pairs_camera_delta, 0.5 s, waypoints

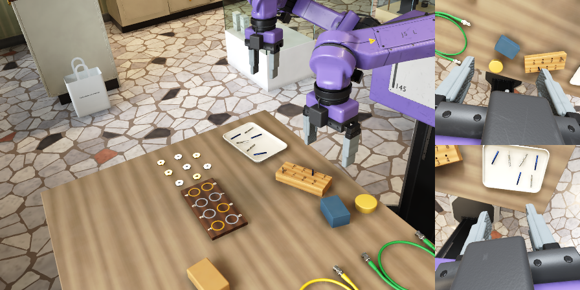R 132 -210 1183, 7 85 53, -78 -29 56, 53. L 234 7 874, 11 80 58, -57 -43 70, 94. Camera 778, -10 -80 -59

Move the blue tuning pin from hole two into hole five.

R: position x=+70 y=+144 z=-60 rotation rx=-8.2 ry=-16.8 rz=-9.1 grip=-17 | L: position x=+0 y=+0 z=+0
